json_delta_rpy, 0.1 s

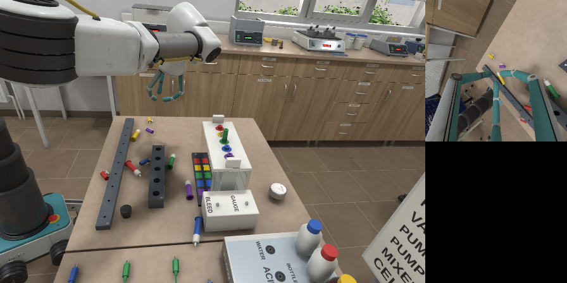R 498 -256 175, 1 53 -85, -33 -80 -50, 22, tips 0 -17 199, 15 8 199, -15 9 199. Base. Camera 151 -961 526, 54 63 -55, 80 -59 10

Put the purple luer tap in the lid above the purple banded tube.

{"arm": {"position": {"x": -1.4, "y": 3.5, "z": -21.8}, "rotation": {"roll": 0.7, "pitch": -1.9, "yaw": 5.0}}}
